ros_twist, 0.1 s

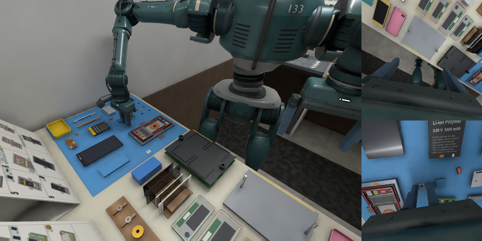R 283 -462 19, 0 -1 -100, -25 -97 1, 23. L 386 158 272, 0 0 -100, 0 -100 0, 110. Base. Camera 763 -2 532, -73 -29 -62, -40 92 3

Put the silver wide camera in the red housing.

right_twist: {linear: {x: 0.000, y: 0.001, z: -0.013}, angular: {x: 0.00, y: 0.00, z: 0.00}}
right_gripper: {position: 0.023}
left_twist: {linear: {x: 0.000, y: 0.000, z: 0.000}, angular: {x: 0.00, y: 0.00, z: 0.00}}
left_gripper: {position: 0.110}
cmd_vel: {linear: {x: 0.000, y: 0.000}, angular: {z: 0.00}}
